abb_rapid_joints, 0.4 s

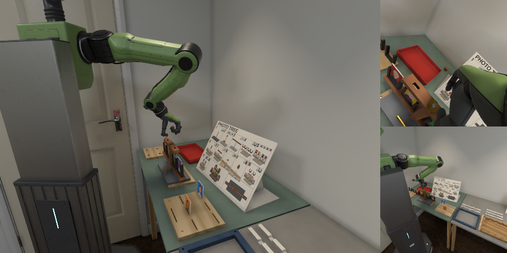R joints -62 79 137 -74 121, 225 -387 218, -7 1 -100, 66 -75 -5, 26, tips 16 18 107, 16 75 107, 6 43 74, -10 41 66. Torso joints 886. Base. Camera -767 -565 558, 96 8 -28, 7 -100 -3
MoveAbsJ [-62.4,79.4,137.0,-74.0,120.6], vmax, fine, tool0;
g_MoveTo 26.0;
Set_thumb [16.0,18.3,106.7];
Set_index [16.3,75.3,107.5];
Set_middle [6.4,43.4,74.2];
Set_ring [-10.0,40.6,65.5];
Set_torso [885.9];
Set_base [0.0,0.0,0.0];

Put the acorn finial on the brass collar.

MoveAbsJ [-64.4,86.1,141.7,-83.0,124.5], vmax, fine, tool0;
g_MoveTo 26.1;
Set_thumb [15.7,18.1,106.9];
Set_index [16.3,75.3,107.4];
Set_middle [6.4,43.4,73.7];
Set_ring [-10.0,40.6,65.6];
Set_torso [888.4];
Set_base [-0.1,0.0,0.0];
